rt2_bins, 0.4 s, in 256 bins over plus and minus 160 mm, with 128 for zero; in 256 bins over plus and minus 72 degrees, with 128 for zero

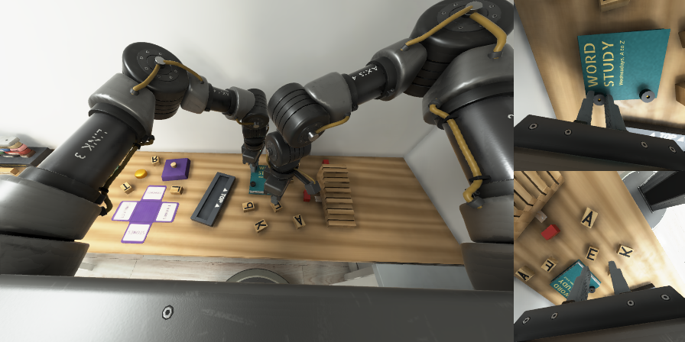R 382 -54 931, 0 0 -100, -89 46 0, 34. L 563 24 837, 0 0 -100, -94 33 0, 20. Base. Camera 123 2 1390, 60 2 -80, 3 -100 0

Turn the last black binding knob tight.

0 128 128 128 128 128 128 177 128 128 132 128 128 128 176 128 128 128
